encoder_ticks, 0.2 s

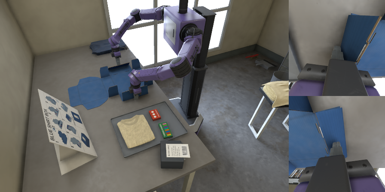R joints 81 45 78 91 -69 -81 60, 524 -197 57, -1 9 -100, 16 -98 -10, 0. L joints 83 57 66 104 -80 -66 76, 458 233 13, 2 -13 -99, 15 -98 14, 0. Torso joints 757. Base. Camera 594 1207 894, -15 -73 -66, -97 24 -5
2971,2559,2936,3079,1263,1125,2731,0,2993,2692,2803,3236,1143,1301,2908,0,757,0,0,2048

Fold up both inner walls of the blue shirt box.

2957,2616,2962,3059,1294,1127,2642,5,2988,2688,2803,3231,1143,1306,2904,0,758,0,0,2048
